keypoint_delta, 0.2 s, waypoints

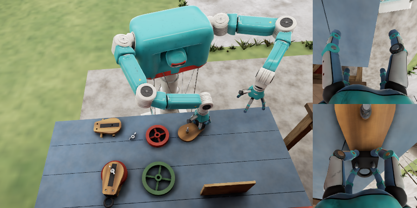R 200 1085 634, 1 100 2, 20 -2 98, 39, tips 0 -27 122, 27 0 122, 0 25 123, -25 0 122. L 484 1016 721, -1 100 1, -81 -1 59, 126, tips 0 72 123, 72 0 123, 0 -72 123, -72 0 123. Base. Camera 1944, -3 81 58, 100 4 0

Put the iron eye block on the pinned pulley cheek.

R500501500503499515497500486t500526486i461504474m498461471r538504473 L500500500i500500500m500500500r500500500
